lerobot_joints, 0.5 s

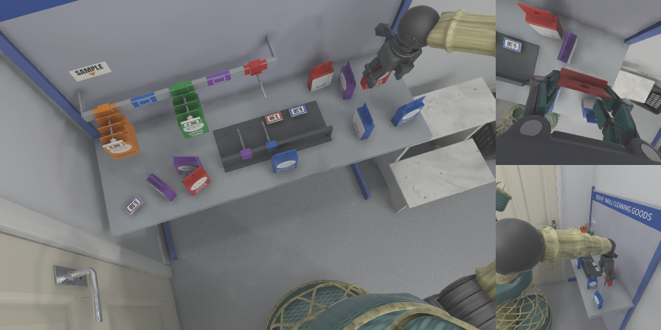R joints 161 45 13 115 121 57 39, 660 -398 178, 15 -2 -99, -13 -99 0, 69. Torso joints 506. Camera 257 143 1115, 33 -10 -94, -43 -90 -5
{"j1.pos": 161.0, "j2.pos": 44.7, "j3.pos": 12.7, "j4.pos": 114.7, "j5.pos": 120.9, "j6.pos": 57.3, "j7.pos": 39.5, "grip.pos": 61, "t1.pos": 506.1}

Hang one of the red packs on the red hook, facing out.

{"j1.pos": 159.2, "j2.pos": 35.1, "j3.pos": 22.5, "j4.pos": 117.1, "j5.pos": 128.1, "j6.pos": 57.5, "j7.pos": 48.9, "grip.pos": 60, "t1.pos": 506.0}
